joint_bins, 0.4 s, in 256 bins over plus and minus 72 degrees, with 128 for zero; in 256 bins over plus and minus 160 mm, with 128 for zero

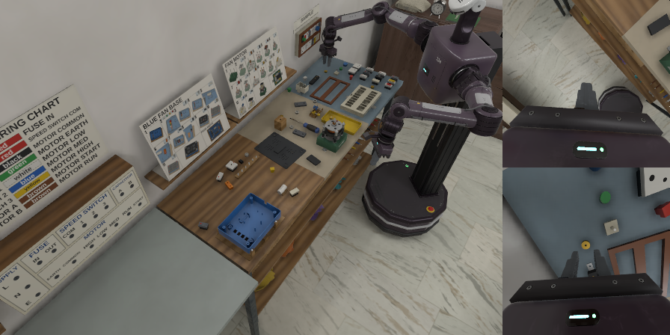R joints 93 67 -124 49 -66 21 -134, 438 -642 70, 0 0 -100, -50 86 0, 29. L joints 122 65 -120 101 -80 3 119, 513 373 239, 20 7 -98, -7 -99 -8, 0. Torso joints 757. Base. Camera 1092 1354 1440, -3 -65 -76, -99 12 -6

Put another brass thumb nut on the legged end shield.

125 128 131 126 129 128 127 67 129 128 128 128 127 128 128 0 125 128 128 128
